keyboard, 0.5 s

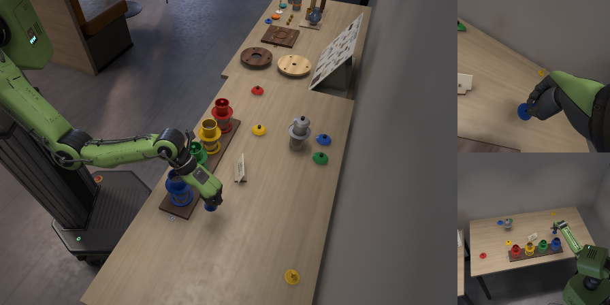R -57 774 464, 0 100 0, 85 0 -53, 3, tips 15 37 124, 24 54 125, 6 57 125, -10 42 57. Base. Camera 900, 0 77 64, 100 0 0

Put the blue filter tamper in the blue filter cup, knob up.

> a35 r56 w25 x3
